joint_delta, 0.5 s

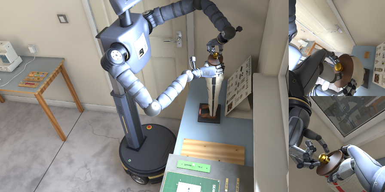R joints 47 16 -78 98 -14 -29 147, 511 190 481, 4 98 -20, 100 -4 0, 85, tips 15 -5 125, 21 94 125, 4 95 125, -12 99 122, -28 105 101. L joints 107 25 -115 77 118 -113 -165, 509 211 538, 0 0 -100, 84 -54 0, 35, tips 16 -22 124, 23 -72 125, 6 -72 125, -10 -40 66, -22 -39 59. Torso joints 864. Base. Camera 831 -1106 1477, -42 61 -68, 88 44 -15

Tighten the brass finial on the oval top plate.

R499500500500499500500485t501533501i500484501m500493500r500494501 L489544495439653564779497t500499500i500501500m500501500r500500500l500500499 B500500500
